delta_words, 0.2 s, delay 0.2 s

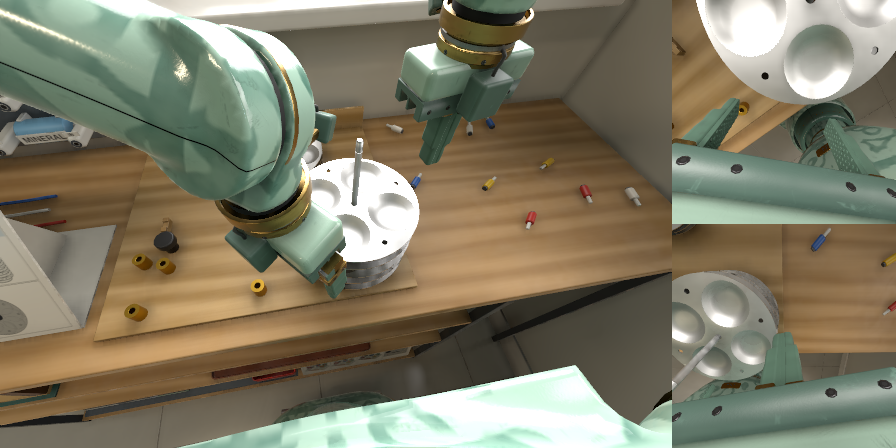R 120 238 264, -1 100 0, 93 1 37, 0. L -42 296 144, 7 99 8, 76 -1 -64, 98. Base. Camera 439, 0 84 55, 100 0 0

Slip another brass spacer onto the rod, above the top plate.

R left 3 up 64 near 3 cw 2 open 1 L left 25 down 14 away 1 tipaway 5 cw 12 tipright 8 close 21
